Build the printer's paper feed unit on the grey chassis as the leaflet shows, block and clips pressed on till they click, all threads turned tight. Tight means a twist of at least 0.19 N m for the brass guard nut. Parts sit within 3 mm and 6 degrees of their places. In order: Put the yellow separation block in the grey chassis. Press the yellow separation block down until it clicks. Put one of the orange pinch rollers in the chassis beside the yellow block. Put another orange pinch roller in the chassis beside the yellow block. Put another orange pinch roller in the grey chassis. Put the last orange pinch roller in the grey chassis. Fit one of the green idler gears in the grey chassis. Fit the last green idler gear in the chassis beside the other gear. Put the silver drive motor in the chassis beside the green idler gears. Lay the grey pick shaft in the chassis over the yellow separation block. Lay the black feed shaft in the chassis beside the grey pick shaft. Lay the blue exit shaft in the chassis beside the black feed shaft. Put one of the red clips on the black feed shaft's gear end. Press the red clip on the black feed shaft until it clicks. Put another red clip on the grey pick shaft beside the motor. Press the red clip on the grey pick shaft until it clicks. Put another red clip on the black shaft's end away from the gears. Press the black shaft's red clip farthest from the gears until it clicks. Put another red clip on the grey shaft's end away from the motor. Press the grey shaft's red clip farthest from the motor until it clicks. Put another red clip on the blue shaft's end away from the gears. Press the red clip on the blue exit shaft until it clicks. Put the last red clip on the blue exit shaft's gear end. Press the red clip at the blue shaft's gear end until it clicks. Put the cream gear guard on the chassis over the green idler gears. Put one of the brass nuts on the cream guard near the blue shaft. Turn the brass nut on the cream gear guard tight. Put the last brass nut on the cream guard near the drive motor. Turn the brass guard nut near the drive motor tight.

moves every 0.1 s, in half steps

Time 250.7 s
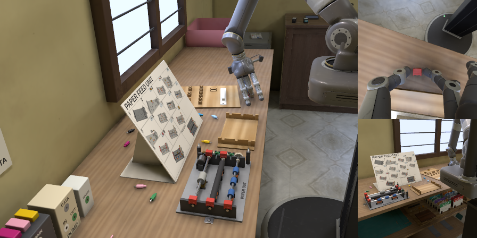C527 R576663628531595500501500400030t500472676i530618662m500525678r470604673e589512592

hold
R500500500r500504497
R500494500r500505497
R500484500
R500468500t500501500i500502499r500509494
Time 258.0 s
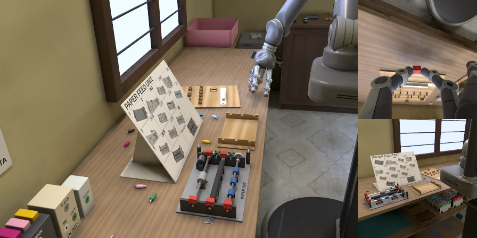C527 R578655628467594493504494400018t500477676i530619661m500519678r470619661e649508607

R489496502501500460500e386472477
R491496503499500459500e396486481
R490496500500498457500e410500490
R490496500502498456500e418514502
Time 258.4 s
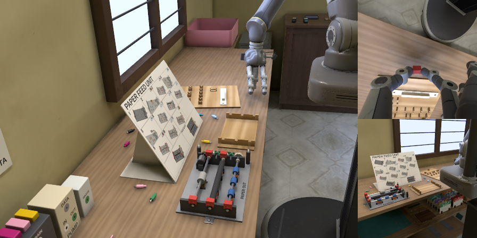C527 R577655628492599492503492400018t500477676i530619661m500519678r470619661e628505604

R489498502501498449500e409526506
R487500502500498445500e391540505
R484500499500498441500e380552503
R486500499501498437500
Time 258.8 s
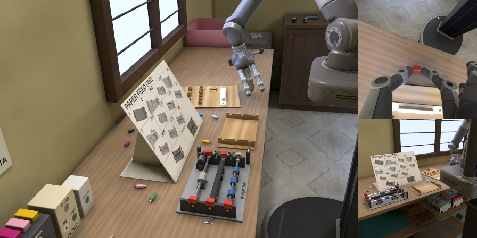C527 R575654629535593492501491400018t500477676i530619661m500519678r470619661e607513605

R486504501500498433500
R486512499500498443500
R490520498501498460500
R498516498502500476500
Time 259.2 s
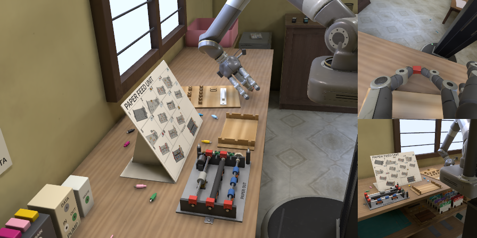C527 R574656629569572492498490400018t500477676i530619661m500519678r470619661e583531605

hold
R498502500
hold
hold
